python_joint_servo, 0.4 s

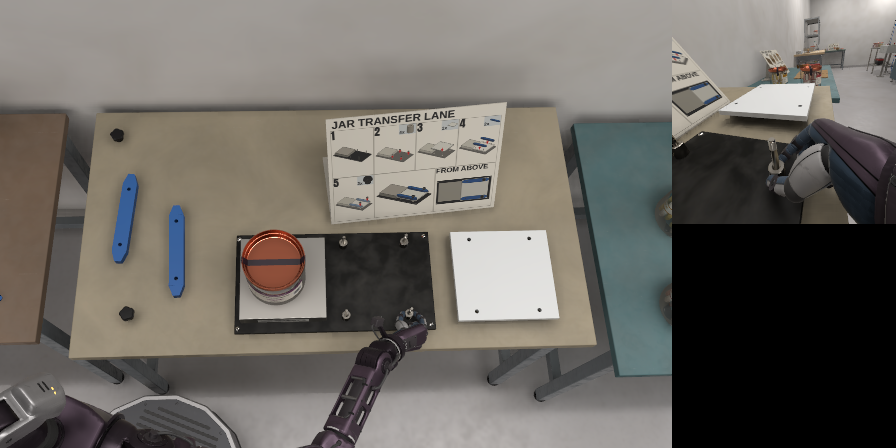R joints 31 65 -36 69 35 -30 104, 576 -535 21, 68 25 -69, 35 -94 1, 9, tips 14 23 104, 14 51 105, 6 37 53, -9 36 47, -18 35 43. Torso joints 654. Base. Camera 114 -476 1608, 36 11 -93, 35 -94 3
arm.servo_j([0.534, 1.137, -0.632, 1.199, 0.607, -0.516, 1.809])
arm.gripper.move(0.009)
arm.move_thumb(0.014, 0.023, 0.104)
arm.move_index(0.014, 0.051, 0.105)
arm.move_middle(0.006, 0.037, 0.053)
arm.move_ring(-0.009, 0.036, 0.047)
arm.move_little(-0.018, 0.035, 0.043)
torso.move(0.654)
base.move(0.000, 0.000, 0.000)

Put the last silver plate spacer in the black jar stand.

arm.servo_j([0.480, 1.223, -0.607, 1.294, 0.635, -0.536, 1.849])
arm.gripper.move(0.027)
arm.move_thumb(0.013, 0.011, 0.104)
arm.move_index(0.013, 0.066, 0.105)
arm.move_middle(0.006, 0.037, 0.058)
arm.move_ring(-0.009, 0.034, 0.052)
arm.move_little(-0.017, 0.033, 0.045)
